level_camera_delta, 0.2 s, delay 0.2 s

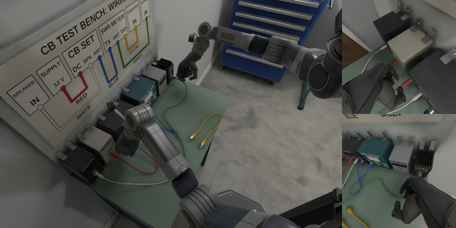R 77 652 680, 10 69 -71, -81 47 35, 12, tips 18 28 106, 17 66 108, 7 44 74, -10 40 66, -21 39 60. L -172 687 381, 1 84 54, 58 -44 69, 9, tips 18 -30 107, 18 -64 108, 7 -43 73, -10 -40 62, -21 -39 57. Base. Camera 1602, 0 80 60, 100 1 0

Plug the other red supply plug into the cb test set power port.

R500500500500500500501t500500500m500499500r500500500l500500500 L543479484492511525500t500500500i500500500m499500501r500500503l500500502 B500500500
